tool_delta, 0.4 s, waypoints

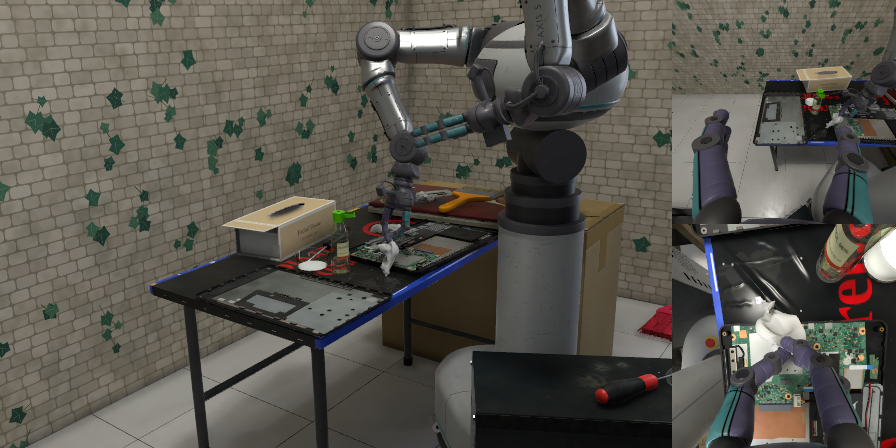R 94 390 1250, -22 94 -27, -77 0 64, 0, tips 0 0 95, 8 3 99, -8 12 95. L 137 150 944, -73 38 56, 64 9 77, 83, tips 0 50 96, 8 -49 97, -8 -49 97. Camera 448, -1 28 96, 100 4 0

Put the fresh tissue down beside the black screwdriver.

R486542451485501541500t500507496i500487494m500500500 L500500500
